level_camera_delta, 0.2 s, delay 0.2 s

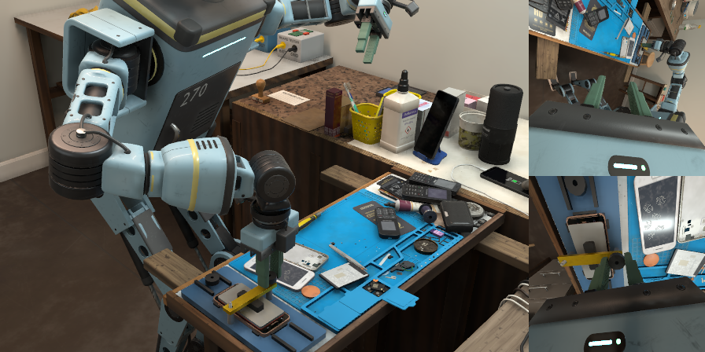R 10 707 932, -1 100 1, 61 0 79, 27. L 238 446 1451, -29 69 -66, -47 -70 -53, 41. Base. Camera 1535, 0 47 88, 100 0 0

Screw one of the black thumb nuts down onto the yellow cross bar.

R500500499498599501495 L500500500 B500500500
